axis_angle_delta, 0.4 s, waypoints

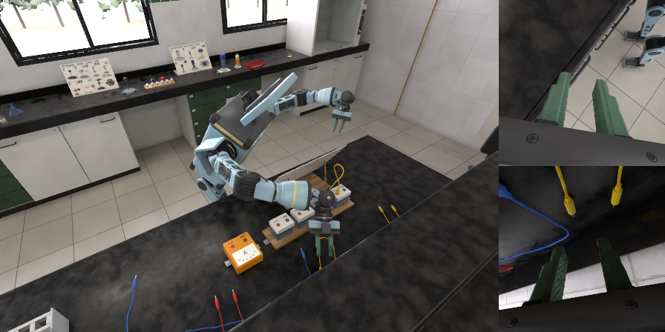R 663 -466 85, 29 -67 -68, 93 37 2, 34. L 540 392 126, -5 -54 -84, -99 12 -2, 26. Base. Camera 658 -1062 956, -36 69 -63, 90 44 -3

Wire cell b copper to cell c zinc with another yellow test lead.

right position: 0.2 -3.2 -7.3; rotation: 0.01 0.13 -0.99 3.4; gripper: 3.4
left position: 0.0 0.0 0.0
base: 0.0 0.0 0.0
